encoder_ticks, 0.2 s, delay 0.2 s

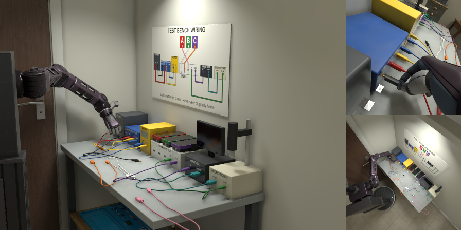R joints 95 11 130 68 21 52 -50, 410 -524 45, 16 -27 -95, -96 -26 -8, 0, tips 12 39 104, 15 45 105, 5 37 58, -8 34 52, -17 32 47. Torso joints 643. Base. Camera -1525 -299 523, 95 -25 -19, -25 -97 0
3125,2172,3530,2817,2292,2634,1479,0,12,39,104,15,45,105,5,37,58,-8,34,52,-17,32,47,643,0,0,2048

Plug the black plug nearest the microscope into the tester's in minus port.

3102,2201,3521,2742,2299,2699,1521,0,16,63,90,19,21,92,5,37,55,-8,34,50,-17,33,44,643,0,0,2048
